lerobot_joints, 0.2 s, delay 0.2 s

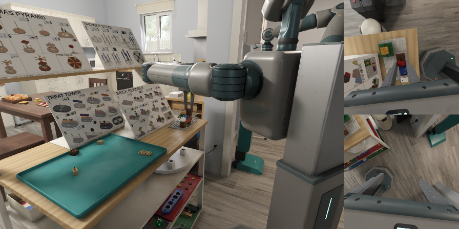R joints -15 130 21 118 126 -74 36, 459 -390 305, 0 0 -100, 0 -100 0, 128. L joints 91 19 -91 86 90 -88 14, 653 44 113, 2 -2 -100, -80 -60 0, 31. Torso joints 675. Base. Camera -431 671 458, 87 -40 -30, -42 -91 -1
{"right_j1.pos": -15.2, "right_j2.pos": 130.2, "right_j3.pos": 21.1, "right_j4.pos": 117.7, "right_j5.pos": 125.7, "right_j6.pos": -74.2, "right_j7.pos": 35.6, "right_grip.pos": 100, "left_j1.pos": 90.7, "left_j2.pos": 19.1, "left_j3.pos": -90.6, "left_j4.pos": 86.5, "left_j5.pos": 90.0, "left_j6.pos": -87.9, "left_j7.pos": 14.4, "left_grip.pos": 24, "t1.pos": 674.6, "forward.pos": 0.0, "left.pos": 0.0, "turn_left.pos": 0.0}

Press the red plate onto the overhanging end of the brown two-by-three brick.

{"right_j1.pos": -14.8, "right_j2.pos": 130.2, "right_j3.pos": 21.1, "right_j4.pos": 117.9, "right_j5.pos": 125.8, "right_j6.pos": -74.4, "right_j7.pos": 35.7, "right_grip.pos": 100, "left_j1.pos": 91.2, "left_j2.pos": 19.1, "left_j3.pos": -90.3, "left_j4.pos": 86.8, "left_j5.pos": 90.3, "left_j6.pos": -88.5, "left_j7.pos": 14.8, "left_grip.pos": 17, "t1.pos": 674.2, "forward.pos": 0.1, "left.pos": -0.1, "turn_left.pos": 0.0}
